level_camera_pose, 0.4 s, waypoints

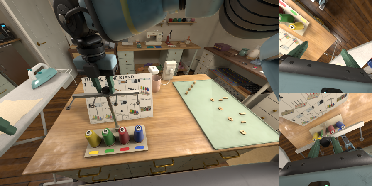R -126 222 266, 2 100 -1, 99 -2 -11, 39. L -415 253 93, 0 100 0, -86 0 -51, 110. Base. Camera 564, 0 67 74, 100 0 0
R469556317502600499599498489039 L396563273500600500414500449110 B500500500

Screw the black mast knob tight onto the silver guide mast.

R469556316502600500584498554039 L396563273501600500414501449110
